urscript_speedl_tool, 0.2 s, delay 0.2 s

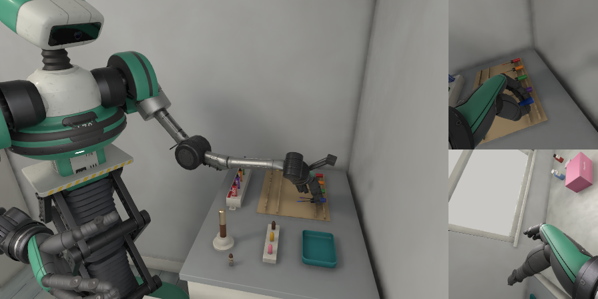R -185 309 326, 97 -17 15, 20 31 -93, 96, tips 15 -12 123, 21 106 124, 4 106 125, -13 107 122, -28 104 102. L 290 558 798, 40 91 -8, -20 0 -98, 11, tips 15 -33 125, 24 -58 126, 7 -58 126, -10 -41 57, -21 -41 52. Base. Camera 610, -2 42 91, 100 4 0

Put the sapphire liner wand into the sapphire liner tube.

speedl(in_tool([0.000, 0.000, 0.000, 0.00, 0.00, 0.00]), a=5) # right
rq_move(0) # right
set_thumb([0.000, 0.000, 0.000]) # right
set_index([0.000, 0.000, 0.000]) # right
set_middle([0.000, 0.000, 0.000]) # right
set_ring([0.000, 0.000, 0.000]) # right
set_little([0.000, 0.000, 0.000]) # right
speedl(in_tool([-0.090, -0.160, -0.177, 0.08, 0.84, -0.12]), a=5) # left
rq_move(255) # left
set_thumb([0.000, -0.005, -0.003]) # left
set_index([0.000, 0.000, 0.000]) # left
set_middle([0.000, 0.000, 0.000]) # left
set_ring([0.000, -0.005, -0.002]) # left
set_little([0.000, 0.000, 0.000]) # left
set_base([0.000, 0.000, 0.00])
